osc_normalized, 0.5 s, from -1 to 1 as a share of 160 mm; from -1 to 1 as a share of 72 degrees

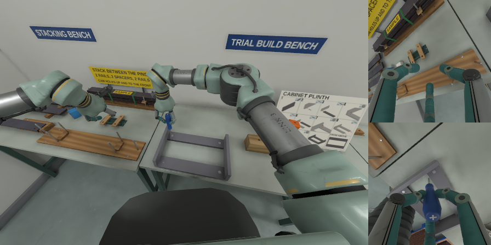R 564 47 179, 2 -5 -100, 20 -98 5, 21, tips 0 -16 145, 17 10 145, -17 11 145. L 565 332 248, 54 8 -84, -22 -95 -23, 48, tips 0 31 146, 28 -16 147, -28 -16 146. Base. Camera 108 -3 623, 70 -5 -71, -7 -100 0

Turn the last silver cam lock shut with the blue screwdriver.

[0.128, -0.032, -0.001, -0.012, 0.015, 0.298, 0.91, 0.000, 0.000, 0.000, 0.000, 0.000, 0.000, 0.000, 0.000, 0.000, 0.000, 0.000, 0.000, 0.000, 0.000, 0.000, 0.34, 0.000, 0.000, 0.000, 0.000, 0.000, 0.000, 0.000, 0.000, 0.000, 0.000, 0.000, 0.000]
